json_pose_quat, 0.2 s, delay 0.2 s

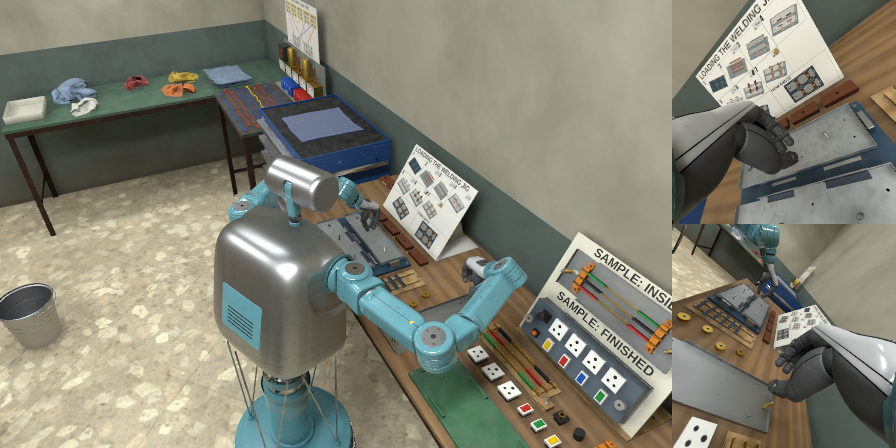R 392 -437 191, 15 21 -97, 55 79 26, 22, tips 15 29 124, 22 65 125, 4 65 125. L 495 33 126, 0 -1 -100, -99 13 0, 10, tips 15 -35 124, 21 -59 125, 5 -59 125. Base. Camera -664 -931 1198, 58 57 -57, 68 -73 -4
{"right": {"position": [0.392, -0.437, 0.191], "rotation": [0.040, 0.297, 0.946, 0.125], "gripper": 0.022, "thumb": [0.015, 0.029, 0.124], "index": [0.022, 0.065, 0.125], "middle": [0.004, 0.065, 0.125]}, "left": {"position": [0.495, 0.033, 0.126], "rotation": [0.003, 0.659, -0.752, 0.001], "gripper": 0.010, "thumb": [0.015, -0.035, 0.124], "index": [0.021, -0.059, 0.125], "middle": [0.005, -0.059, 0.125]}, "base": [0.000, 0.000, 0.000]}

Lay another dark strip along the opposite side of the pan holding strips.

{"right": {"position": [0.391, -0.437, 0.192], "index": [0.022, 0.066, 0.125]}, "left": {"position": [0.494, 0.033, 0.127], "thumb": [0.016, -0.035, 0.124], "index": [0.021, -0.060, 0.125]}, "base": [-0.025, 0.032, -0.205]}
